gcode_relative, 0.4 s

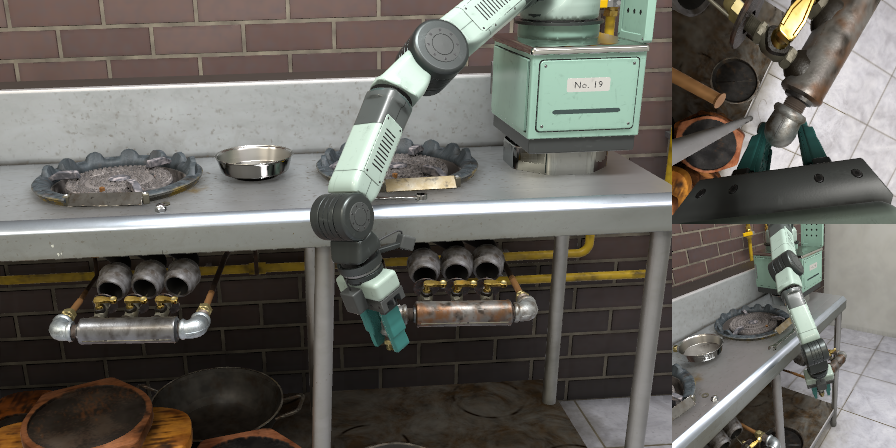R 372 344 680, -32 -3 -95, -59 79 18, 36. Camera 513 1416 1256, -5 -94 -33, -100 6 -2

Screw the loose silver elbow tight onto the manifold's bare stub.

G91 G1 X1.4 Y-11.9 Z-1.2 A-10.1 B-3.4 C-30.8 S34.8
